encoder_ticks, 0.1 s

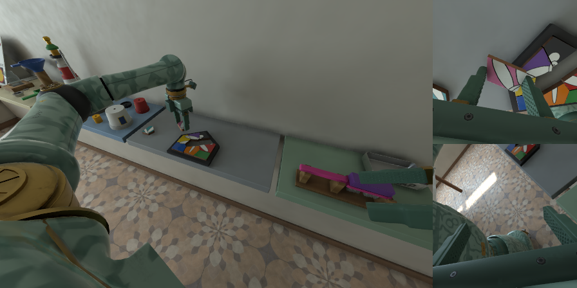R joints 72 32 -31 116 -106 106 -32, 434 -54 229, -19 80 -57, 92 -6 -39, 110. L joints 91 72 -73 87 124 -115 43, 519 488 61, -1 0 -100, -16 -99 0, 53. Torso joints 198. Camera 196 52 436, 57 46 -68, 62 -78 0
2867,2410,1691,3367,846,3258,1683,110,3087,2869,1214,3040,3456,740,2540,53,198

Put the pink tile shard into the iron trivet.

2867,2410,1691,3367,846,3258,1683,110,3064,2848,1246,3076,3455,721,2297,48,198
